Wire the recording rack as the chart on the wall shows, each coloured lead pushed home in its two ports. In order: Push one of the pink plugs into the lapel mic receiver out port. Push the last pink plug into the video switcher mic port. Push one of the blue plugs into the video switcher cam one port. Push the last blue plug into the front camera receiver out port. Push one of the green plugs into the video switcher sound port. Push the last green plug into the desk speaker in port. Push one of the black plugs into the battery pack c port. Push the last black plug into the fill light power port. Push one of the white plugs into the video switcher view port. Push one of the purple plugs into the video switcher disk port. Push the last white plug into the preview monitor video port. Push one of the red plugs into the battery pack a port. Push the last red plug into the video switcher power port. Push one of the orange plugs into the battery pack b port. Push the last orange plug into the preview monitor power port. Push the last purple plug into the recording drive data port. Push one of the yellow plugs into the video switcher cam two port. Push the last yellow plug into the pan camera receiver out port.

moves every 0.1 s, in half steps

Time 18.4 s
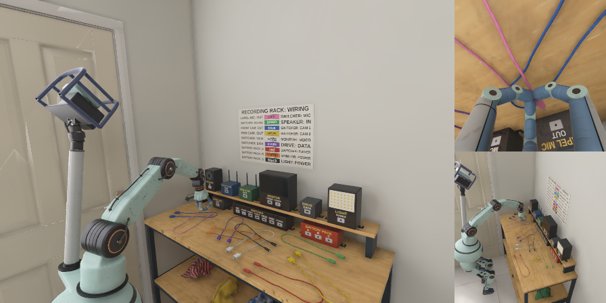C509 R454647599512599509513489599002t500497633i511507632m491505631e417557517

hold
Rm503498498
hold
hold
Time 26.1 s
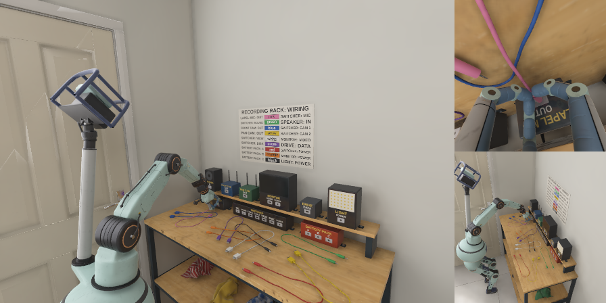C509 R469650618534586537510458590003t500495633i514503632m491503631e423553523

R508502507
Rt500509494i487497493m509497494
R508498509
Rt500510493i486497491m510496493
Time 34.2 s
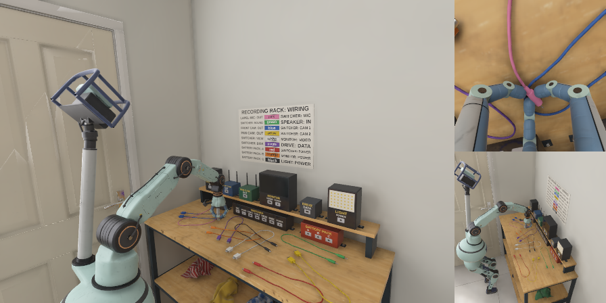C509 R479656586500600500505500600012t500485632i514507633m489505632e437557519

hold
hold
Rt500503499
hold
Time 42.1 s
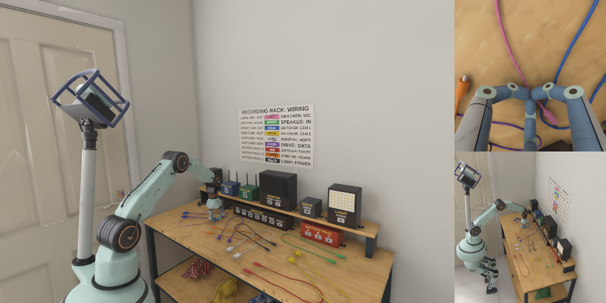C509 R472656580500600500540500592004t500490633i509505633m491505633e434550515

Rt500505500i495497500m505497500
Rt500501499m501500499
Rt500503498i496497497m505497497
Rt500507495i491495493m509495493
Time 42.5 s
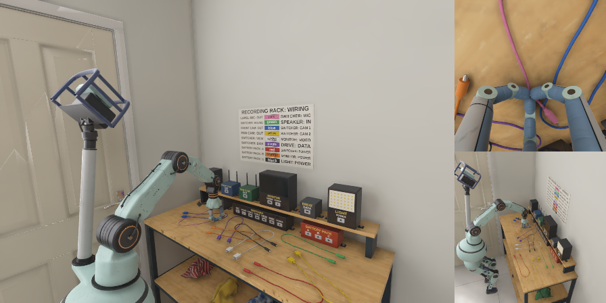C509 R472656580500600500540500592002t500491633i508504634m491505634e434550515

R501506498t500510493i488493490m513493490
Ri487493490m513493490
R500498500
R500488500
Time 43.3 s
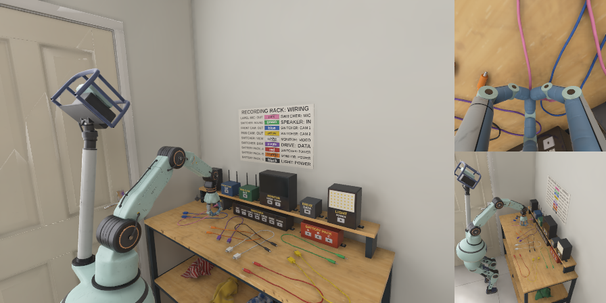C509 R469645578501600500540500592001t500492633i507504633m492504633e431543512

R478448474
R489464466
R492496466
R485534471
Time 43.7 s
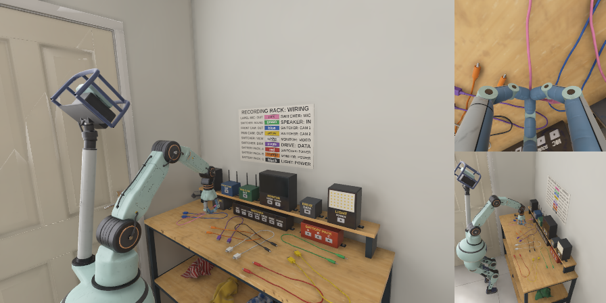C509 R466641571500600500540500592001t500492633i507504633m492504633e428536505

R476556477
R472560480
R476550482
R479540484
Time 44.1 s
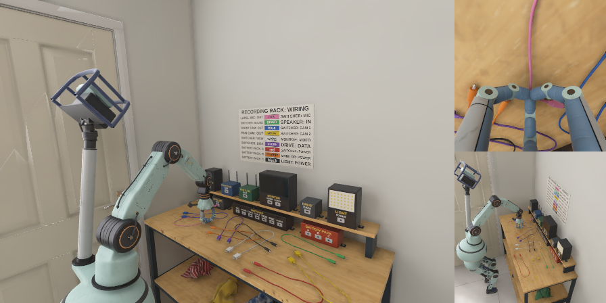C509 R460653567500600500540500592001t500492633i507504633m492504633e428536506

R485526489
hold
hold
hold
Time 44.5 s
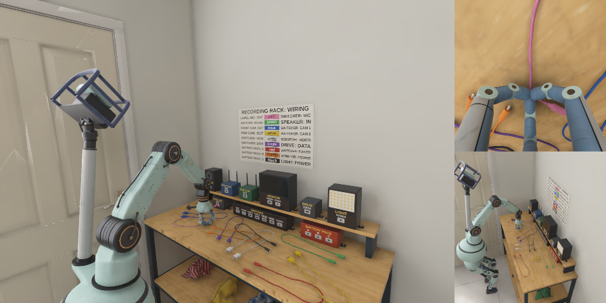C509 R459655566500600500540500592001t500492633i507504633m492504633e427537507

Rt500508495i490494492m511494492
Rt500496501i501500499m500500499
Rt500481505i518510506m483510506
Rt500476507i526515508m474515508
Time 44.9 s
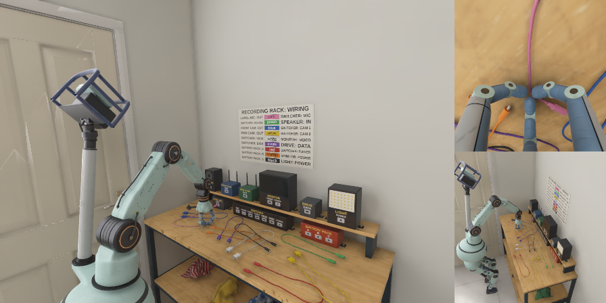C509 R459655566500600500540500592019t500481637i515508636m485508636e427537507

Rt500477505i524515507m475515507
Rt500483502i516510503
Rt500487501i511507502m489507502
Rt500492500i509505502m492505502
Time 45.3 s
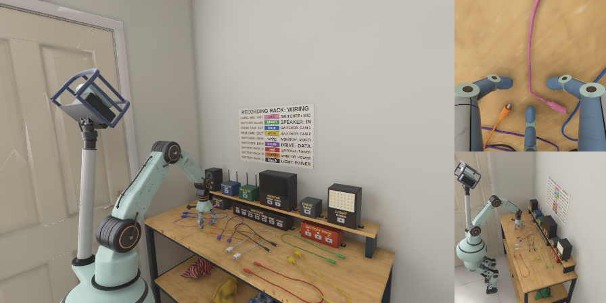C509 R459654566500600500540500592061t500460640i532519640m467519640e427536507

Rt500495500m493504502
Rt500501497i506504502
Rt500504498
Rt500503501i505503502
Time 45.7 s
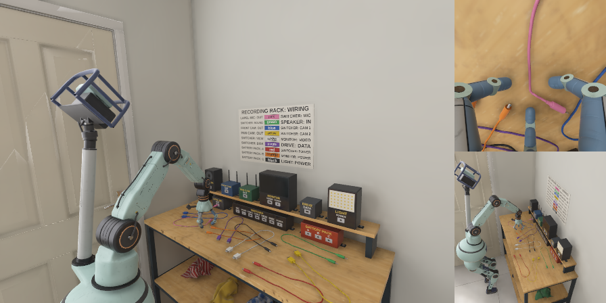C509 R459654566501600500540500592063t500461638i534520640m465520640e427536507

Rt500501503
hold
R500506500
R500504500t500500501i504502502
R500502500
R500500500m498501501
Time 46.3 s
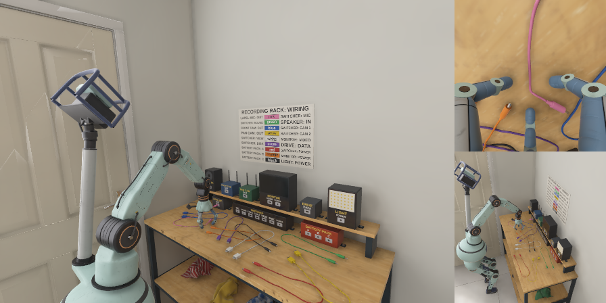C509 R459654566500600500540500592066t500461641i536521641m463521641e427536506

R499500502i502501501m500500501
R499498502m503498500
R500498500i500499500m504498499
R500498500i498499499
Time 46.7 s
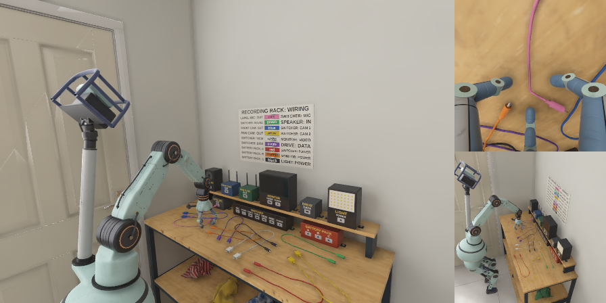C509 R459654566500600500540500592066t500461641i537521642m464521642e427536506

R500496500i497498499m502499499
R500496500i497499499
R500494500
R500490500
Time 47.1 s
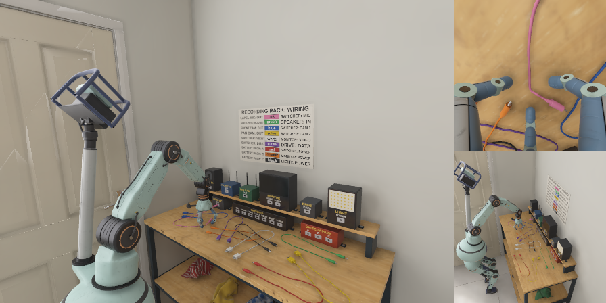C509 R459653566500600500540500592063t500461641i535520641m466520641e427536506

R500484500
R500476500
R500476500
hold
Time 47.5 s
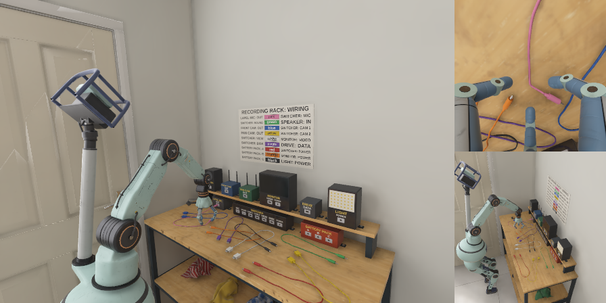C509 R459648566500600500540500592063t500461641i534520641m466520641e426534504

R500498500
hold
hold
R505488507502492497500t500504497i491495492m508495492
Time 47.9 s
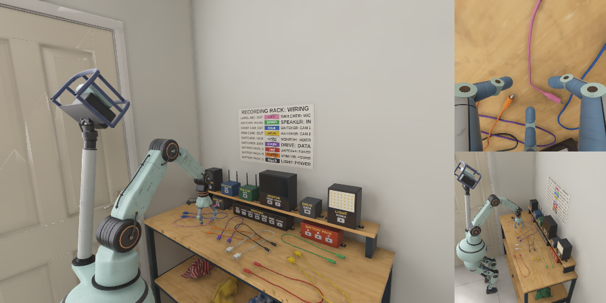C509 R459648566501600500539500592062t500461641i534520641m466520641e426534504

R512476519504482493500t500512492i489494492m511494492
R523482536508470491500t500511492i490494493m510494493
R533494551510462487500i498499497m502499497
R533502551510466487500t500503498i497498499m503498499
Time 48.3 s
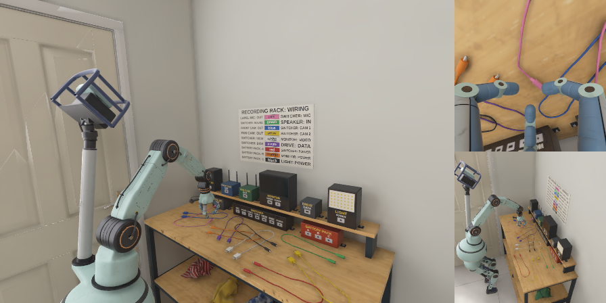C509 R465645575508599506517492598039t500473633i524514633m476514632e426535505

R527504541508474491500t500502499
R517502523t500494504i496497499m504498499
R505502507501496498500t500499501i499499500m501499500
Rt500502499
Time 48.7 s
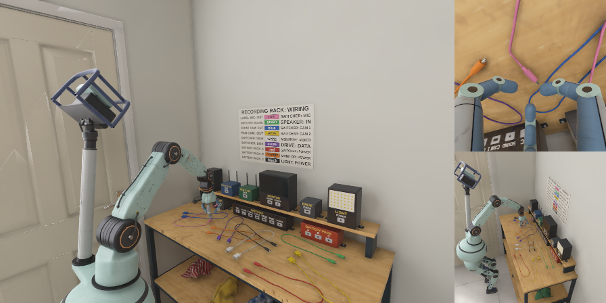C509 R468645579510599510507490599036t500471635i521512632m479512632e427537508

hold
R499502497501498498500t500502498
R492512486500492500500t500503499i496498499m503498499
R484522475500486500500t500501500i499500500m500500501
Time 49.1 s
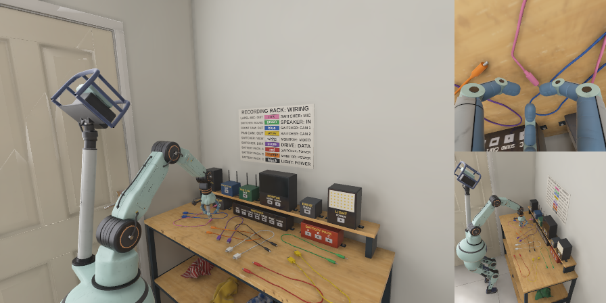C509 R467647577510599510503490599031t500475632i520511632m480511632e427537507

R485528473500486500500t500503499i496498498m504498498
R489532480500488500500t500501500i501500500m500500501
R494530490
R499526497t500500501i502501501
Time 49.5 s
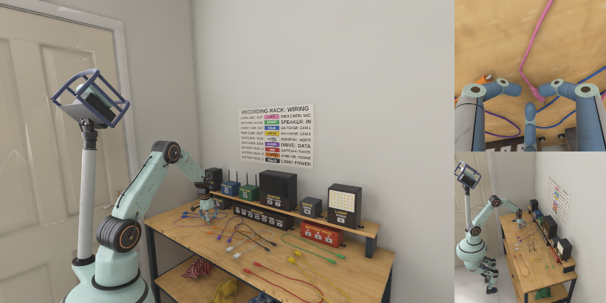C509 R465653574509599511496489599030t500477632i520511632m480511633e427536507

R501522498
R500516500
R500508500
hold
hold
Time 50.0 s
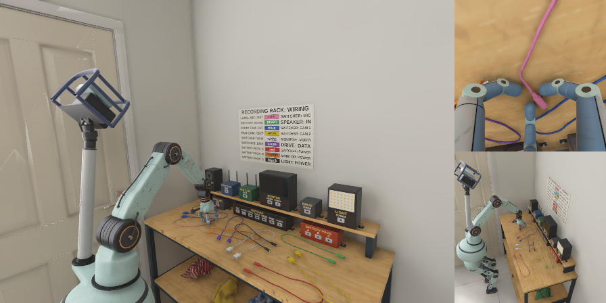C509 R465656573509599511496489599030t500477632i520512632m480511633e428538508

Rt500505501i496498501m505497500
hold
Rt500504500i496498500
Rt500503500i495497499m505497499
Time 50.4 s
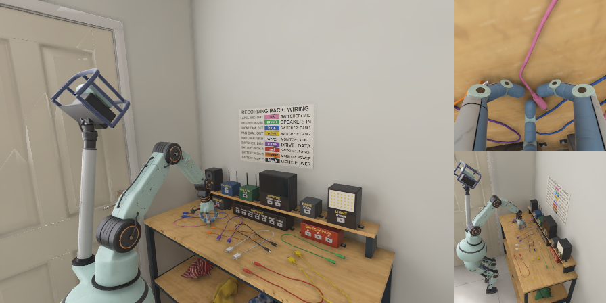C509 R465656573509599511496490599021t500482632i517510633m485509633e428538508

Rt500503500i495497499m505497499
Rm505498500
Rt500503500i496498500m504498500
Rt500504500i496498500m504498500
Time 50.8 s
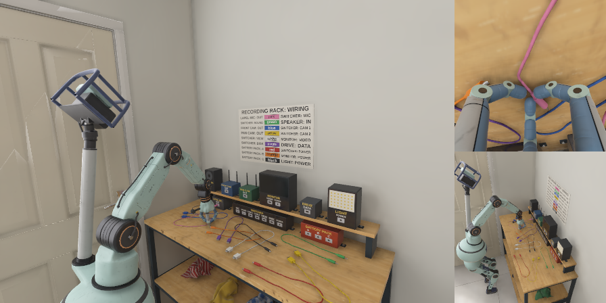C509 R465656573509599511496489599011t500486632i512507633m489506633e428538508

Rt500504500i501500500m499500500
Rt500504500i501501500m499501500
Rt500504500
Rt500505500
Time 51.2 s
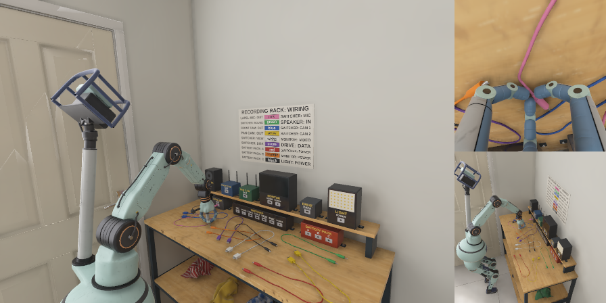C509 R465656573509599511496489599009t500490632i513508633m489506633e428538508

Rt500505500
Rt500505500
Rt500505500
Rt500505500
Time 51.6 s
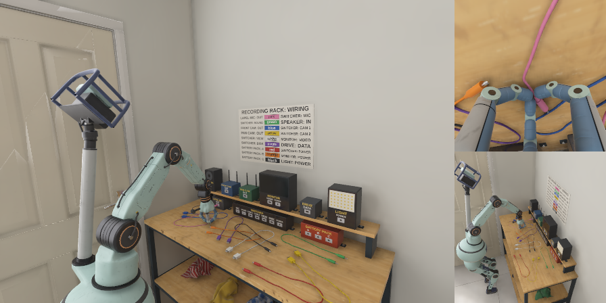C509 R465656573509599511496489599005t500496633i513508633m489507633e428538508

Rt500501499i498498499m503498499
Rt500504497i493495496m507495496
Rt500507494i489493493m511493492
Rt500508494i489493492m511494492
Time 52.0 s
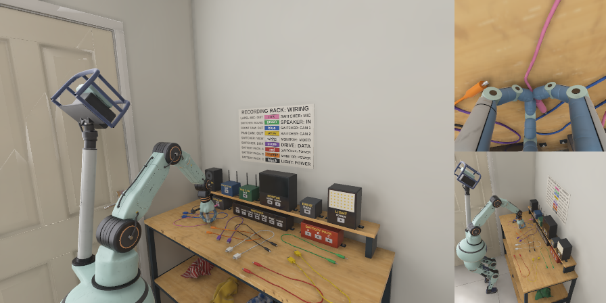C509 R465656574509599511496489599001t500497632i511507632m492505632e428538508

R500494500t500507495i491494494m509495494
R500480500t500504497i495496497m505497497
R500464500t500503498m504497498
R500450500
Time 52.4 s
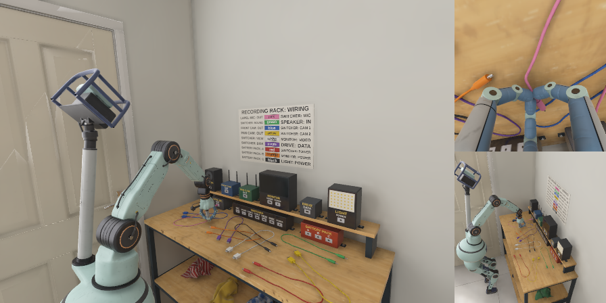C509 R465651574509599511496489599001t500497633i511507633m492505632e427536506

R500458500t500504497m504497497
R500480500
hold
hold
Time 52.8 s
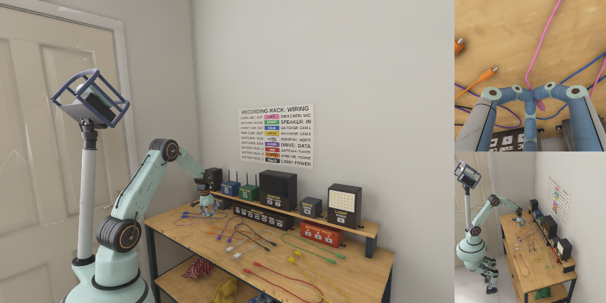C509 R465646573509599511496489599001t500497633i511507633m492505632e426534504

R526464499503502499500t500505497i494496496m506497496
R555434497505506499500t500506495i492495494m507496494
R581450495510514494500t500507495
R598490498514518492500m507495494
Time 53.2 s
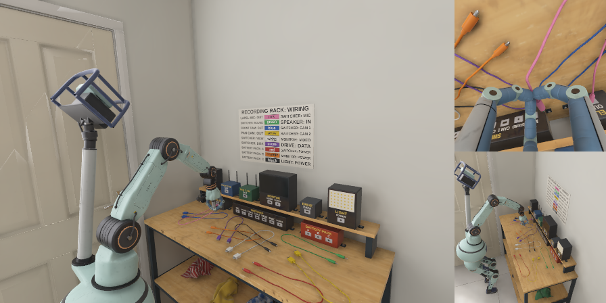C509 R478637573513598516503484599001t500497633i511507632m492505632e428532500

R592530513511516493500i491494494m508495494
R572558527508514493500t500508494i489493492m510494493
R552556534t500510493i488492491m511493491
R533540530t500511492i486491489m513492490
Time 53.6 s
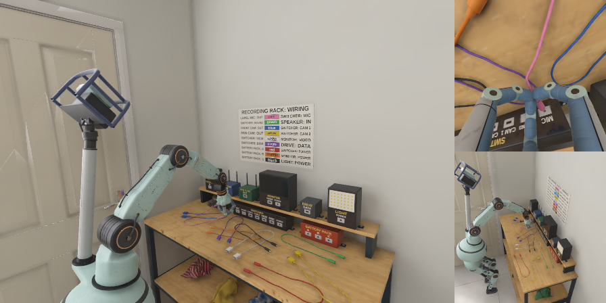C509 R493647579518597519510479597000t500497633i510507632m492505632e436541506

R516520516t500512490i485491487m514491487
R504506505t500511491i486491488m513491489
Rt500507495i491494494m509494494
R499500502501500498500t500506496i492495495m507495495
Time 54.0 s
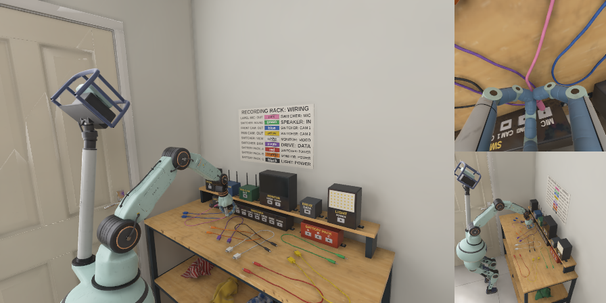C509 R494649580518596520510478597000t500497633i510507633m492505632e438544508

hold
R500500500t500507495i492494494
R502500501
R510504506
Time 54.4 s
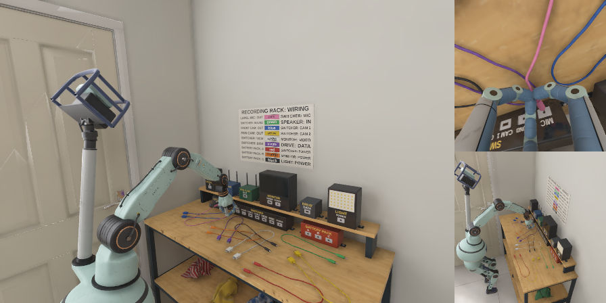C509 R495649580519596520510478597000t500497633i510507633m492505632e438544508

R518508513
R520508514501500503500
R516506512
R510504506
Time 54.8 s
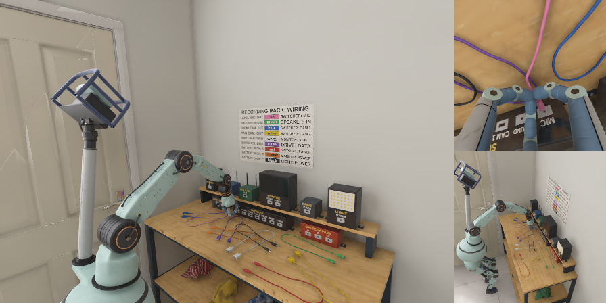C509 R499650583517596520510478597000t500497633i510507633m492505632e440548510

hold
hold
hold
R502500501498500499500
R503500502
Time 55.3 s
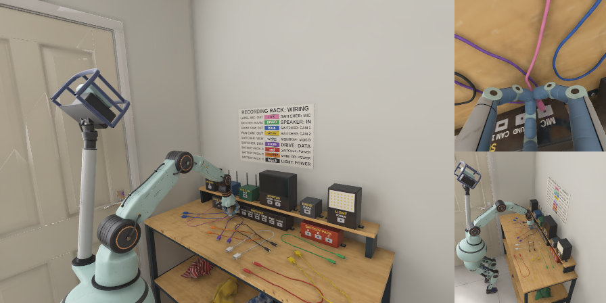C509 R499650583518596519510479597000t500497633i510507633m492505632e441549510

R505502503
R507502504
R506502506
R504502505
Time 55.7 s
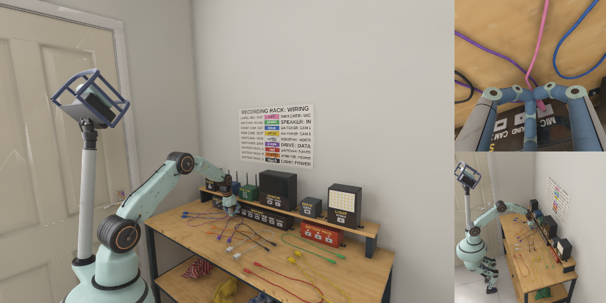C509 R500651584518597519510479597000t500497633i510507633m492505632e441550511

hold
R502500504501500498500t500508494i491494493m509495493
R502498504508500493500t500507495i492495494m508495495
R501498503514500487500t500505496i494496495m505496496
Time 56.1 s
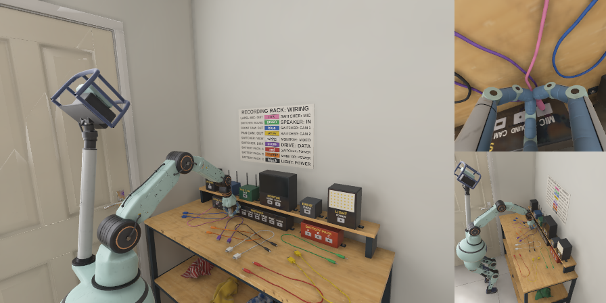C509 R500651584521595523509475596000t500497633i510507633m492505632e441550510

R503498502516500484500t500504497i495497496m504497497
R504498505519500483500
R504500505518500485500
R504500505514500487500
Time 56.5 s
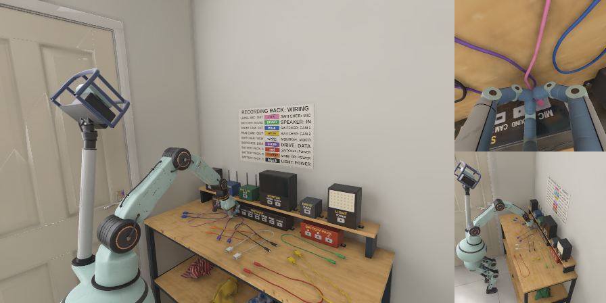C509 R501650585532588534505462592001t500496633i511506633m492505632e438545508

R502500504509500492500
hold
hold
hold
R504500505
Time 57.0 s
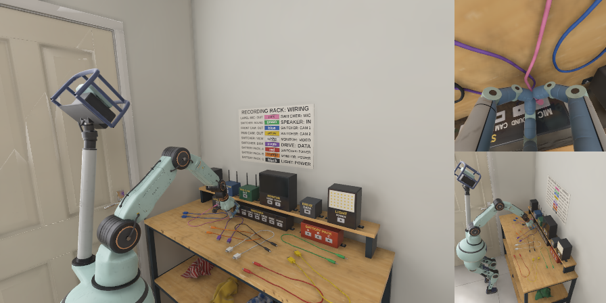C509 R501650585534587537504459591001t500496633i511506633m492505632e438544507

R506500506
R507500508
R510500510
R511498513
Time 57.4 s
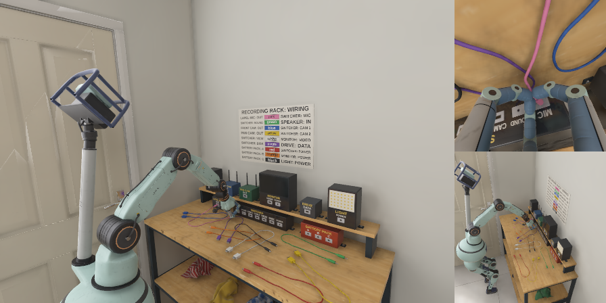C509 R502651586534587537504460591001t500496633i511505633m492504632e438544508

R511498513
R509500512i494498497
hold
hold
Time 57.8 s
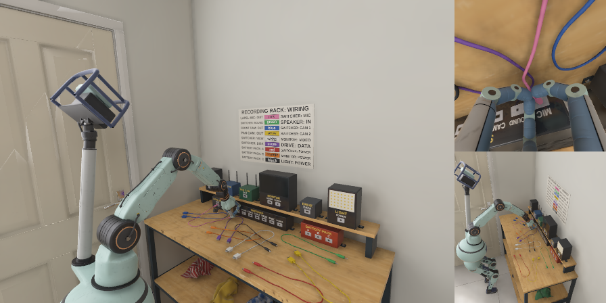C509 R502650587534587537504460591002t500495633i513503632m492503632e439545508

hold
R510500510
R511500513
R511500513
R511500513
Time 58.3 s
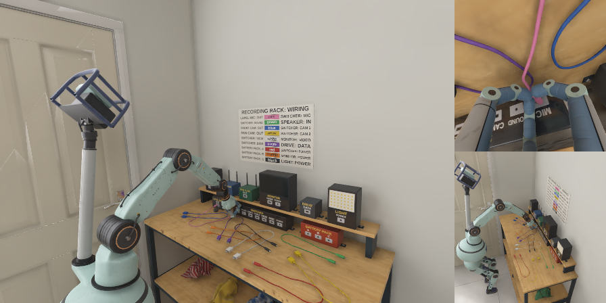C509 R503650587534587537504460591002t500495633i513503632m492503632e439546508

hold
hold
R504502505i493499497
R498502499t500500498i495503499m501502499
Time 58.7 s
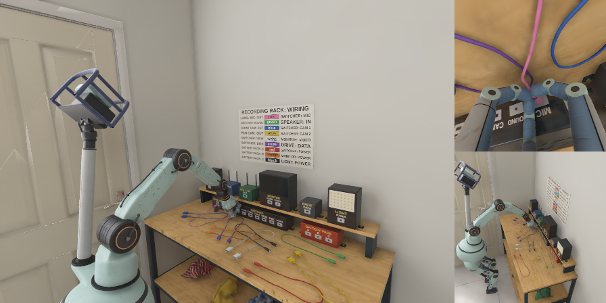C509 R503650587534587537504459591002t500495634i514502632m491503632e439546508

R498502496t500489500i504505500m493506500
R498500496t500484499i509508501m488508500
R498500496t500481501i508510501m488508501
R498498496i506508501
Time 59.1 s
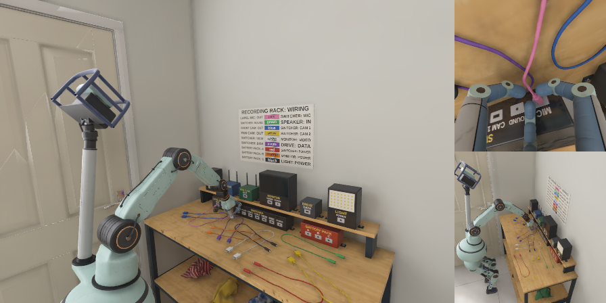C509 R503650587534586537504459591025t500480633i520509632m482510632e438545508

R496492495t500495499i502504500
R492484493t500499499
R486470488
R479456484
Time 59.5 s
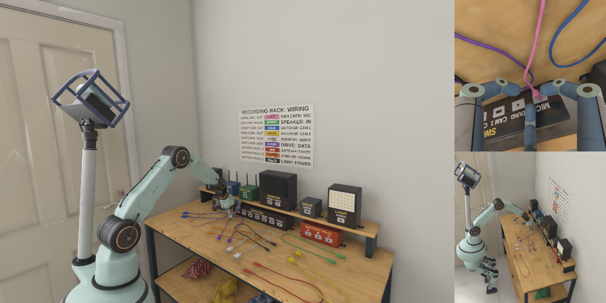C509 R501646585534586537504459591034t500475632i522513633m478513633e437541506

R469436482
R458420481
R457422482
R467440486
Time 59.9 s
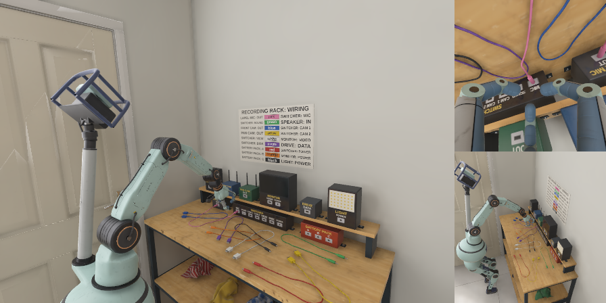C509 R493631581534586537504459591034t500475632i522513633m478513633e429530498

R483466493
hold
R499500502
hold
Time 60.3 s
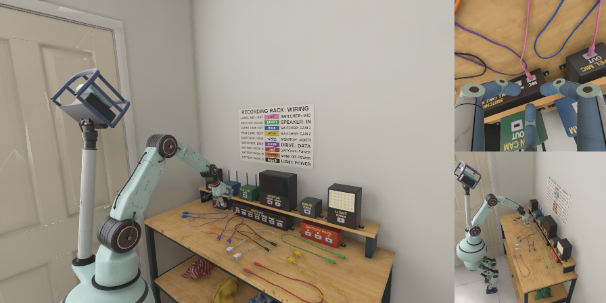C509 R491627580534586537504459591034t500475632i522513633m478513633e427528495

R492500498500498500500
R460498489497488501500
R423496482494474503500
R401494483488448505500
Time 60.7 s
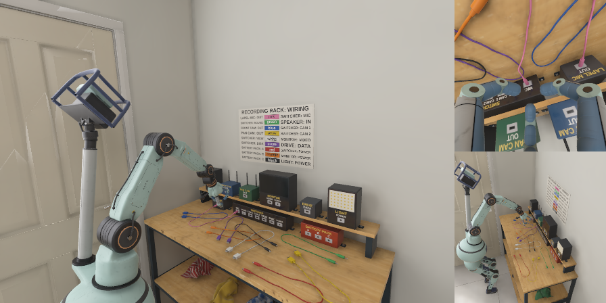C509 R482626578530588538496461592034t500475632i522513633m478513633e423525492

R396494494484426504500
R403496509481418501500
R412498526482414499500
R421500542480412498500
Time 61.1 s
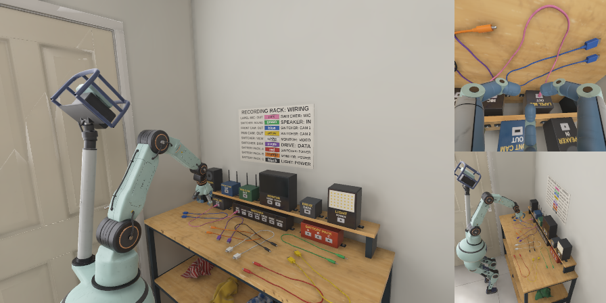C509 R460625579507593537443473578034t500475632i522513633m478513633e419523491

R428500553481414496500
R429508556483414493500
R426514552486414488500
R421526545489416487500
